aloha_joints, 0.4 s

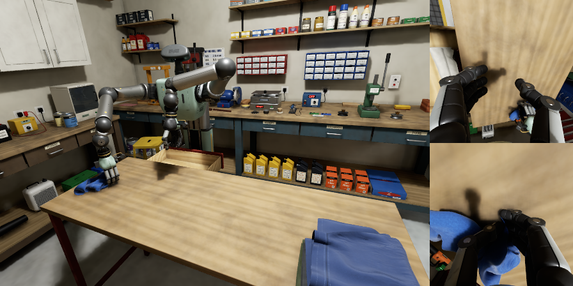R joints 99 10 -124 63 -63 22 76, 646 -120 857, 0 0 -100, 34 94 0, 0, tips 0 -5 142, 23 7 144, 0 13 146, -23 8 144. L joints 126 39 -114 128 -72 9 -3, 466 169 1024, 21 0 -98, 98 -1 21, 50, tips 0 34 145, 23 -33 146, 0 -33 146, -23 -33 146. Torso joints 720. Base. Camera 1350 852 1463, -84 -40 -37, -41 91 -5
[2.198, 0.680, -1.991, 2.242, -1.254, 0.159, -0.058, 0.39, 0.000, 0.034, 0.145, 0.023, -0.033, 0.146, 0.000, -0.033, 0.146, -0.023, -0.033, 0.146, 1.720, 0.176, -2.170, 1.107, -1.106, 0.380, 1.320, 0.00, 0.000, -0.005, 0.142, 0.023, 0.007, 0.144, 0.000, 0.013, 0.146, -0.023, 0.008, 0.144, 0.720, 0.000, 0.000, 0.000]

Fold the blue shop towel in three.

[2.184, 0.714, -1.991, 2.222, -1.227, 0.149, -0.095, 0.54, 0.000, 0.044, 0.145, 0.023, -0.043, 0.146, 0.000, -0.043, 0.146, -0.023, -0.043, 0.146, 1.764, 0.181, -2.157, 1.111, -1.143, 0.408, 1.301, 0.00, 0.000, 0.002, 0.138, 0.023, 0.005, 0.143, 0.000, 0.006, 0.143, -0.023, 0.005, 0.144, 0.720, 0.000, 0.000, 0.000]
